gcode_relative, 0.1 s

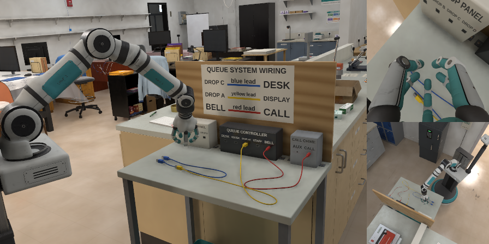R 723 74 962, 21 44 -87, 14 -90 -41, 39, tips 0 -27 147, 26 -8 146, 16 22 147, -16 22 146, -26 -9 147. Base. Camera -87 -1171 1467, 52 81 -28, 82 -56 -7

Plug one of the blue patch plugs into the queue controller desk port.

G91 G1 X-5.9 Y6.5 Z-1.6 A1.9 B2.3 C2.9 S38.7
